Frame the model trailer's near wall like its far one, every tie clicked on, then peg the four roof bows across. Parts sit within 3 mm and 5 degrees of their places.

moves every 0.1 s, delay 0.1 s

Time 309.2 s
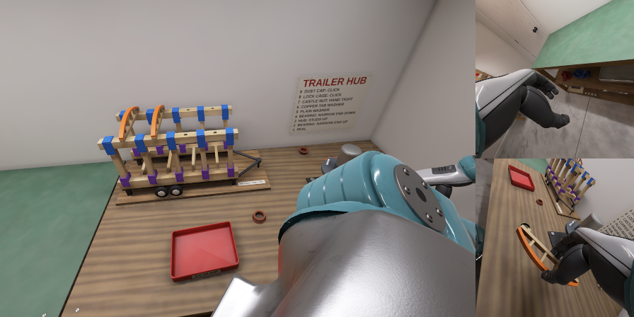C539 R610614341495599485422506562036t515520624i522571625m504571626e593581282 L359586199500600500587500451051t515486624i522420625m504421626e415545123 E440539

R474463505486532506500
R466465509488527508500
R458467514490522509500
R452469517492518510500
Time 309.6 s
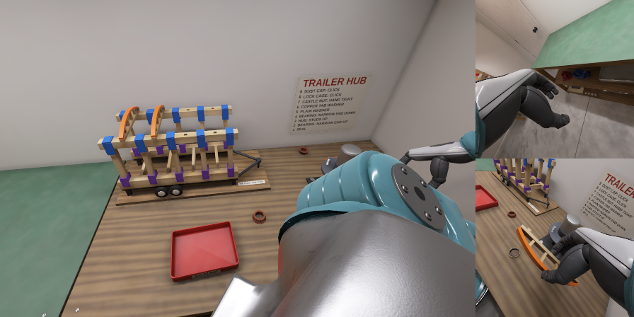C539 R596596343475592470460518590036t515520624i522571625m504571626e594580280 L359586199500600500587500451051t515486624i522420625m504421626e415545123 E440539

R448471519494516510500
R448471519494516510500
R448471518494516511500
R448471518494515511500
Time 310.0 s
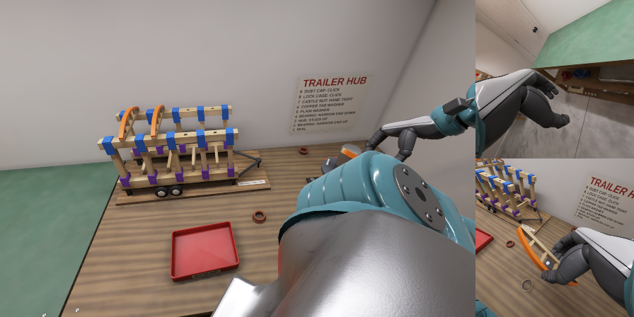C539 R574583351456585470480523595036t515520624i522571625m504571626e594580287 L359586199500600499587500451051t515486624i522420625m504421626e415545123 E440539

R447472518494515511500
R447473519493515511500
R446478521491513511500
R445484523490511511500
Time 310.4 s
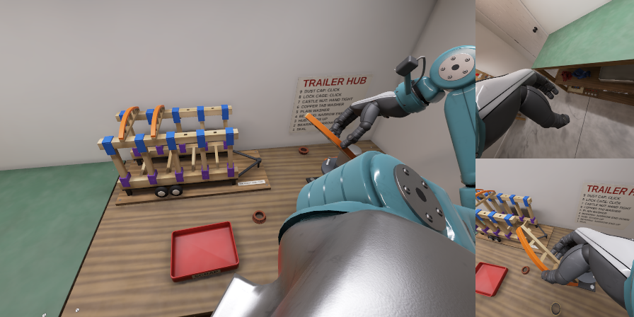C539 R550571359438574473496531595036t515520624i522571625m504571626e594576298 L359586199500600500587500451051t515486624i522420625m504421626e415545123 E440539

R444489525489509511500
R444491526488508511500e486497543
R443492527488508511500e482496545
R443492527488508511500
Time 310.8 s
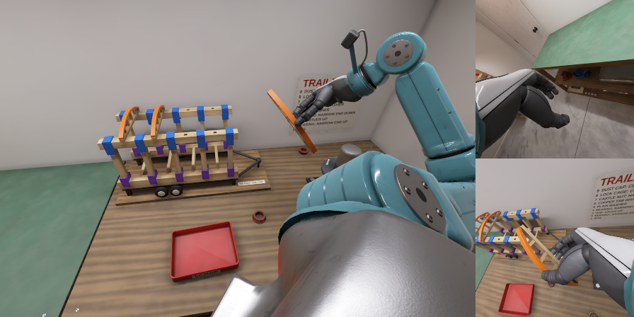C539 R528566368426561471501545590036t515520624i522571625m504571626e591574310 L359586199500600500587500451051t515486624i522420625m504421626e415545123 E440539

R443492526488508510500
R443492525489508510500
R443493526488508511500
R444495527486508511500
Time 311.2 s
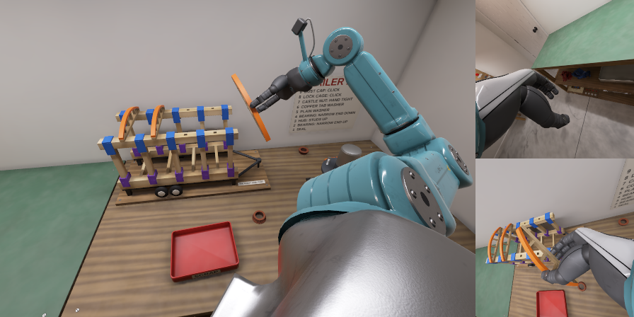C539 R500562380414541470502562579036t515520624i522571625m504571626e581567331 L359586199500600499587500451051t515486624i522420625m504421626e415545123 E440539

R447500526482509509500e478475531
R450508526476509507500e475473530
R453516526469510506500e471472529
R455521526464511505500
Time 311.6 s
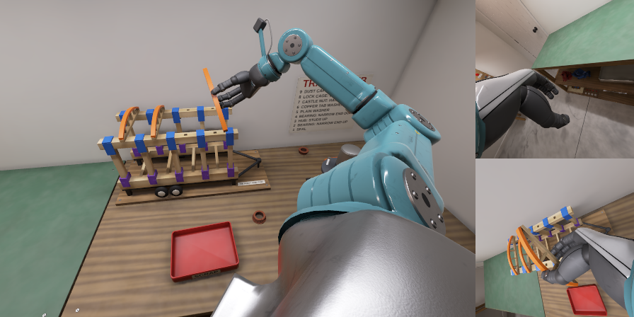C539 R480562389407524471502580560036t515520624i522571625m504571626e573559341 L359586199500600500587500451051t515486624i522420625m504421626e415545123 E440539

R458525524463510504500
R464525522467509504500
R475524517477508503500
R486522511487505501500
